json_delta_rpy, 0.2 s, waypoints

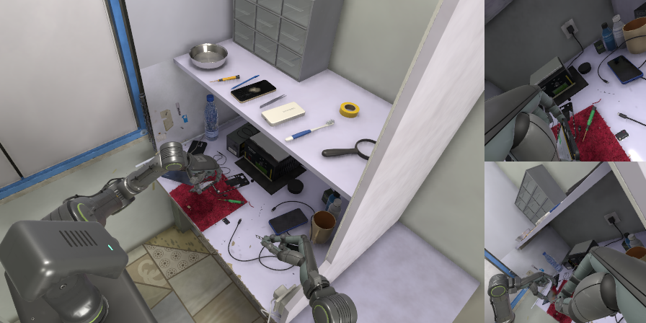R 487 -15 332, -36 89 -27, 93 37 -2, 0, tips 18 48 148, 20 61 150, 7 52 81, -12 49 72, -26 48 66. L 549 366 167, 3 0 -100, -100 -3 -3, 45, tips 18 -14 148, 17 -98 149, 8 -54 74, -12 -51 67, -26 -50 61. Camera 116 -314 1131, 46 52 -72, 77 -63 3

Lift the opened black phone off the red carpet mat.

{"right": {"position": {"x": -0.1, "y": -0.2, "z": 0.0}, "thumb": {"thumb_x": 0.6, "thumb_y": 5.0, "thumb_z": -1.4}, "index": {"index_x": 1.0, "index_y": -4.2, "index_z": -1.7}, "middle": {"middle_x": 0.0, "middle_y": 0.0, "middle_z": -0.1}, "ring": {"ring_x": -0.1, "ring_y": 0.1, "ring_z": -0.3}, "little": {"little_x": 1.2, "little_y": -0.2, "little_z": 0.8}}, "left": {"position": {"x": 0.4, "y": 11.4, "z": 55.4}, "rotation": {"roll": -1.3, "pitch": -0.1, "yaw": -2.3}, "grip": 0.25, "thumb": {"thumb_x": 2.0, "thumb_y": -43.0, "thumb_z": -10.0}, "index": {"index_x": 5.5, "index_y": 44.5, "index_z": -10.9}, "middle": {"middle_x": 0.0, "middle_y": 0.8, "middle_z": 0.7}, "ring": {"ring_x": -0.2, "ring_y": -0.3, "ring_z": -0.1}, "little": {"little_x": 0.5, "little_y": 0.0, "little_z": -0.1}}}
